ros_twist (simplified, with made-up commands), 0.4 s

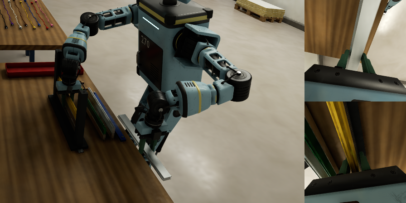R 498 2 98, 0 -1 -100, 100 0 0, 26. L 339 529 206, 0 0 -100, -100 -2 0, 38. Base. Camera 889 1297 946, -49 -72 -49, -87 46 20

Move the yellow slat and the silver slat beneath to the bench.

right_twist: {linear: {x: -0.001, y: 0.000, z: 0.000}, angular: {x: 0.00, y: 0.01, z: 0.00}}
right_gripper: {position: 0.000}
left_twist: {linear: {x: 0.000, y: 0.000, z: 0.000}, angular: {x: 0.00, y: 0.00, z: 0.00}}
left_gripper: {position: 0.000}
cmd_vel: {linear: {x: 0.000, y: 0.000}, angular: {z: 0.000}}
